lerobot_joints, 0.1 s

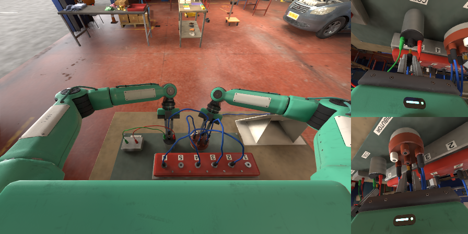R joints 75 44 -95 102 116 -81 -100, 448 -150 158, -56 31 -77, -49 -87 0, 14. L joints 75 21 -93 91 113 -95 -109, 447 34 169, -64 -1 -77, 2 -100 0, 14. Torso joints 778. Base. Head 0 53. Camera 131 -1 711, 60 0 -80, 0 -100 0
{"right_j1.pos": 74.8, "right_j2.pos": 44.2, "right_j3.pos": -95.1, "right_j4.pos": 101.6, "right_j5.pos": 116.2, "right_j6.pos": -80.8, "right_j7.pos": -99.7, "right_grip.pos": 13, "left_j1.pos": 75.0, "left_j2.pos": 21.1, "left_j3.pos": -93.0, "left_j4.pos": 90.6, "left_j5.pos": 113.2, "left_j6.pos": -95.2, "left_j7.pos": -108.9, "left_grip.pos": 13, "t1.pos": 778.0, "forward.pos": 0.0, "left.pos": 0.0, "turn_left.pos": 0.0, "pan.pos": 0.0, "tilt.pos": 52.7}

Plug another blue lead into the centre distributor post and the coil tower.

{"right_j1.pos": 74.3, "right_j2.pos": 44.0, "right_j3.pos": -95.2, "right_j4.pos": 101.2, "right_j5.pos": 115.8, "right_j6.pos": -80.5, "right_j7.pos": -100.0, "right_grip.pos": 0, "left_j1.pos": 74.5, "left_j2.pos": 20.9, "left_j3.pos": -93.1, "left_j4.pos": 90.1, "left_j5.pos": 112.7, "left_j6.pos": -95.0, "left_j7.pos": -109.4, "left_grip.pos": 0, "t1.pos": 778.0, "forward.pos": 0.2, "left.pos": 0.0, "turn_left.pos": 0.0, "pan.pos": 0.0, "tilt.pos": 52.6}
